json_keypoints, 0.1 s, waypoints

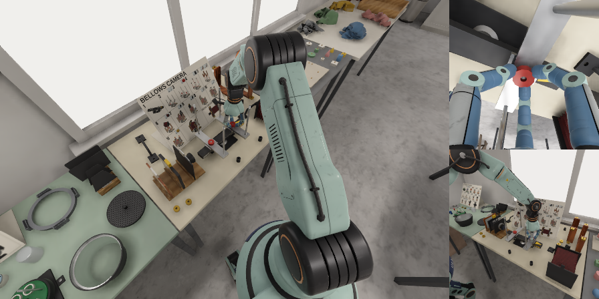R 570 -145 85, 1 0 -100, 25 -97 0, 23, tips 0 -20 147, 16 10 146, -16 10 147. Base. Camera 33 177 771, 50 -26 -83, -46 -89 0
{"arm": {"points": [569.0, -145.4, 204.9, 564.8, -124.5, 84.9, 575.4, -165.7, 84.9], "thumb": [0.0, -19.8, 146.9], "index": [15.7, 10.5, 146.0], "middle": [-16.2, 10.2, 146.5]}, "base": [0.0, 0.0, 0.000]}

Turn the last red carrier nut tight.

{"arm": {"points": [570.0, -144.6, 205.3, 552.5, -125.1, 85.3, 589.2, -162.5, 85.3], "thumb": [0.0, -25.8, 147.0], "index": [20.4, 13.7, 146.3], "middle": [-20.6, 12.7, 146.9]}, "base": [0.2, 0.0, 0.000]}
